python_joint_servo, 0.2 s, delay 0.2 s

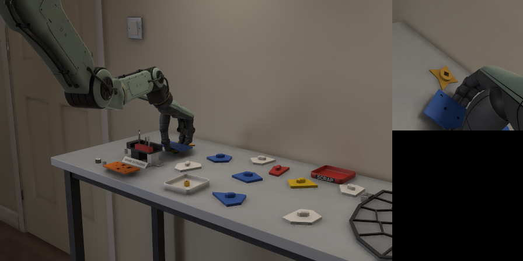R joints -24 37 54 -16 -58 28, 769 266 34, 0 0 -100, 100 0 0, 51, tips 20 20 149, 30 91 150, 9 91 150, -14 51 67. Torso joints 680. Camera -401 -961 499, 70 68 -24, 69 -72 -1
arm.servo_j([-0.411, 0.646, 0.948, -0.285, -1.007, 0.487])
arm.gripper.move(0.051)
arm.move_thumb(0.020, 0.020, 0.149)
arm.move_index(0.030, 0.091, 0.150)
arm.move_middle(0.009, 0.091, 0.150)
arm.move_ring(-0.014, 0.051, 0.067)
torso.move(0.680)

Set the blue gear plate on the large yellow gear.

arm.servo_j([-0.411, 0.645, 0.944, -0.287, -1.000, 0.490])
arm.gripper.move(0.054)
arm.move_index(0.030, 0.092, 0.150)
arm.move_middle(0.009, 0.092, 0.150)
arm.move_ring(-0.014, 0.051, 0.068)
